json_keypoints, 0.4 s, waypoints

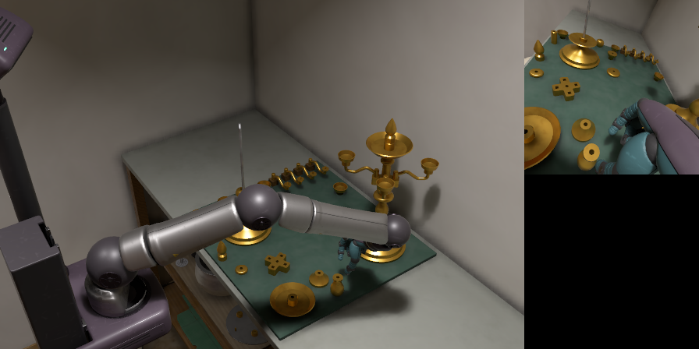R 625 -132 120, -27 10 -96, 35 94 0, 24, tips 15 19 125, 15 73 126, 6 44 74, -10 40 66, -21 40 59. Base. Camera -157 -1001 1258, 42 69 -59, 84 -54 -3
{"arm": {"points": [657.3, -143.6, 235.5, 617.8, -152.5, 120.4, 633.0, -111.1, 120.4], "thumb": [14.7, 19.4, 124.6], "index": [15.1, 73.5, 125.6], "middle": [6.5, 43.7, 73.7], "ring": [-9.7, 40.4, 65.7], "little": [-21.0, 39.5, 59.3]}, "base": [0.0, 0.0, 0.000]}

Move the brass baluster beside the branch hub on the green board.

{"arm": {"points": [640.7, -141.4, 181.9, 602.1, -151.1, 66.5, 617.1, -109.7, 66.4], "thumb": [14.9, 19.3, 124.6], "index": [15.0, 73.5, 125.6], "middle": [6.5, 44.0, 73.0], "ring": [-9.7, 40.4, 65.8], "little": [-20.8, 39.5, 59.4]}}
